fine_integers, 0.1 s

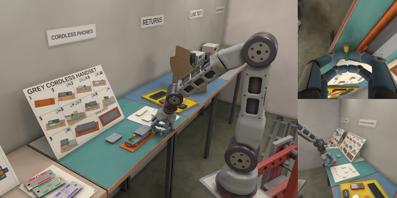R 488 -362 821, 0 -40 -92, 85 -48 21, 4, tips 18 -12 131, 18 9 131, -18 7 130, -18 -6 129. Base. Camera 1078 524 1467, -46 -79 -41, -87 50 2
48788,-36185,82107,24175,13500,-2742,441,1837,-1157,13077,1842,884,13062,-1842,653,12954,-1842,-589,12944,0,0,0

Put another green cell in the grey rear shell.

51386,-35879,85509,24842,12053,-2857,0,1837,-775,12865,1842,413,12808,-1842,316,12789,-1842,-337,12844,-1,-3,0
